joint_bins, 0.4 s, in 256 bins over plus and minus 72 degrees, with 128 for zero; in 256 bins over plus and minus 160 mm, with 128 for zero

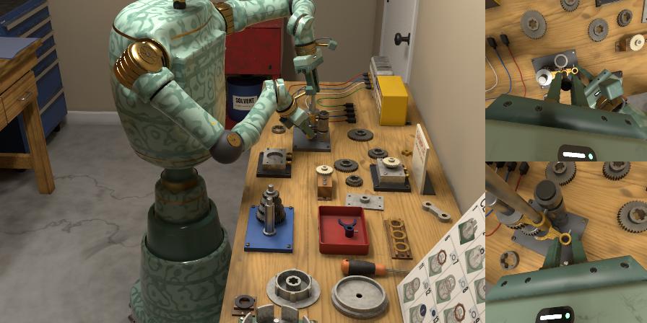R joints 52 -1 -77 98 52 -88 61, 395 172 64, 37 48 -79, 79 -62 -1, 21. L joints 99 58 -92 132 111 -102 99, 399 215 195, 25 -3 -97, -13 -99 0, 18. Torso joints 383. Base. Camera 891 -1459 893, -36 80 -48, 92 40 -2

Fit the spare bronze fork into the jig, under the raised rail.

129 125 128 124 127 130 126 0 128 128 128 128 128 128 128 0 128 128 128 128
